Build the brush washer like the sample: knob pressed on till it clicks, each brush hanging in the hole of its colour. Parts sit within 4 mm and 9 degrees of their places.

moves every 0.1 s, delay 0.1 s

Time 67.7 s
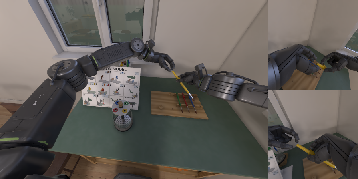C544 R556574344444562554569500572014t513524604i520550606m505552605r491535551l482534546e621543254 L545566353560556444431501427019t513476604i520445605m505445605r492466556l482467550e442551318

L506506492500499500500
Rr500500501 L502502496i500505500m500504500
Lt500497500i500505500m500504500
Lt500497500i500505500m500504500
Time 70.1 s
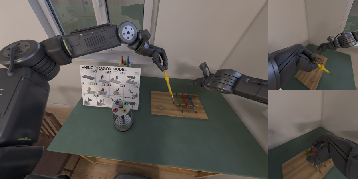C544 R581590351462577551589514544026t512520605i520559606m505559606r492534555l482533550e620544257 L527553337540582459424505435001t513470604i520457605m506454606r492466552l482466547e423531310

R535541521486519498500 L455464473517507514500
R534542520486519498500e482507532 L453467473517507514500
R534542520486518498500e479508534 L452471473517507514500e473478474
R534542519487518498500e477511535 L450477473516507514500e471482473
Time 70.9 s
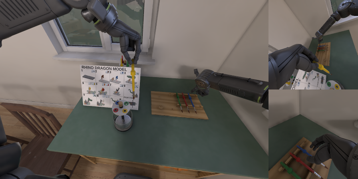C544 R605620364483593534598518498026t512520605i520559606m505559606r492534555l482533550e606552279 L493539322507599493414503448001t514469604i521457606m505455605r492466552l482466547e402520293

R514527507494509499500 L475515488508504508500
R508518503497505499500 L486512493
hold
hold
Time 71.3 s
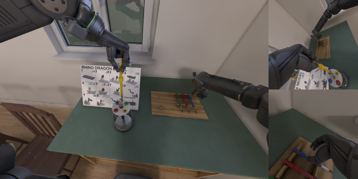C544 R609628366487595529598517489026t512520605i520559606m505559606r492534555l482533550e601557284 L487544319501600500413500451001t514469604i521457606m505455605r492466552l482466547e397522290

R500500499 L499500498
hold
hold
Lt499495499m500502499
hold
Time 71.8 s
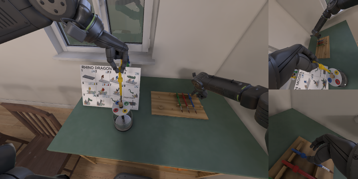C544 R610628366487595529598517489026t512520605i520559606m505559606r492534555l482533550e601557284 L486544319500600500413500452001t514469604i521457606m505455605r492466552l482466547e397523290

R500499499 L500500499
R501499499 L501500500
hold
hold
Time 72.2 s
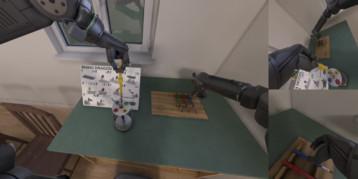C544 R610628366487595530598517489026t512520605i520559606m505559606r492534555l482533550e601557284 L487544319500600500413500452001t513469605i521457606m505454606r492466552l482466547e397523290

hold
L500499498501500500500
hold
L500501498
L501510496
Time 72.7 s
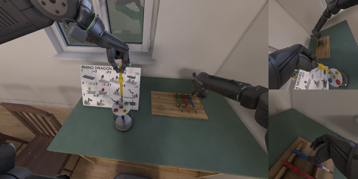C544 R610628366487595530598517489026t512520605i520559606m505559606r492534555l482533550e601557284 L487544319500600500413500452001t513469605i521457606m505454606r492466552l482466547e397522290

L503520494501500500500
L504528491502500499500
L505531491
L504529492502500499500e496507500
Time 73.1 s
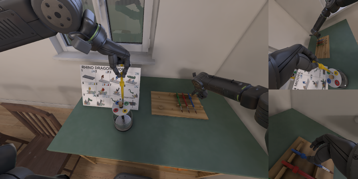C544 R610628366487595529598517489026t512520605i520559606m505559606r492534555l482533550e601557284 L488551317501600502413501452000t513469605i521457606m505454606r492466552l482466547e395525290

L502524495
L500519497
L499516499
L499510499
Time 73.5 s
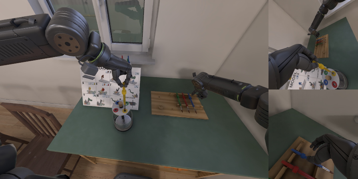C544 R610628366487595530598517489026t512520605i520559606m505559606r492534555l482533550e601557284 L489559316501600503413502452000t513469605i521457606m505454606r492466552l482466547e395527290

L499505499
hold
hold
hold
